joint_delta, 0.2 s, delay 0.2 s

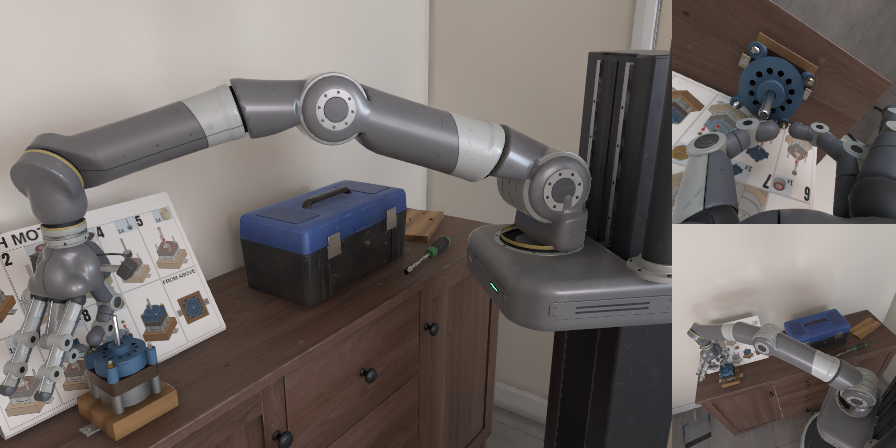R joints -7 63 4 42 -30 90 -87, 803 110 113, 0 0 -100, 34 94 0, 11, tips 0 -18 158, 30 124 158, 0 16 160, -30 122 160. Torso joints 723. Base. Camera 473 915 555, -7 -95 -31, -100 8 -3

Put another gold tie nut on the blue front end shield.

R514427497574508494519505t500497500i500500500m500503500r500503497 B500500500
